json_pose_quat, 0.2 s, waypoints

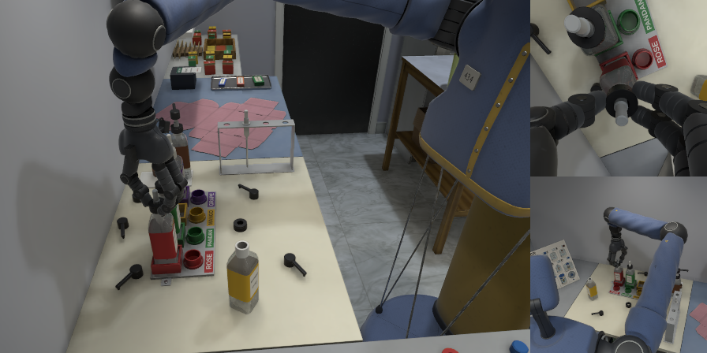R 890 -37 194, -1 1 -100, -79 61 1, 26, tips 0 -24 176, 15 24 177, -15 25 178. Base. Camera 848 684 710, -22 -80 -55, -96 26 0
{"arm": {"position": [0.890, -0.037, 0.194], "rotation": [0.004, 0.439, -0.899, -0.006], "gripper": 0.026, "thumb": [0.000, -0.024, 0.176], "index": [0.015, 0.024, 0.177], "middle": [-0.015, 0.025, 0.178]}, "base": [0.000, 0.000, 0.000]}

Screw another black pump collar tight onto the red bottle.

{"arm": {"position": [0.888, -0.038, 0.192], "rotation": [0.003, 0.238, -0.971, -0.007], "gripper": 0.011, "thumb": [0.000, -0.016, 0.174], "index": [0.015, 0.019, 0.176], "middle": [-0.015, 0.018, 0.176]}}
